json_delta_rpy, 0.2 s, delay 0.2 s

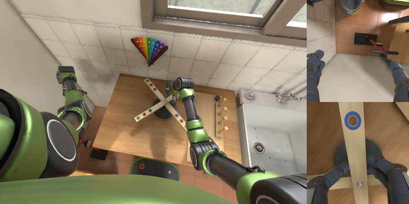R 569 -13 96, -5 0 -100, -70 -71 3, 25, tips 0 -21 144, 12 21 146, -12 21 146. L 442 593 63, 0 0 -100, -100 0 0, 126, tips 0 75 145, 12 -74 147, -12 -74 147. Camera 98 14 908, 46 9 -88, 19 -98 0

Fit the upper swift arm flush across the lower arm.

{"right": {"position": {"x": -0.2, "y": 0.1, "z": -0.7}, "grip": 0.08}, "left": {"position": {"x": -0.1, "y": 0.1, "z": 0.0}}}
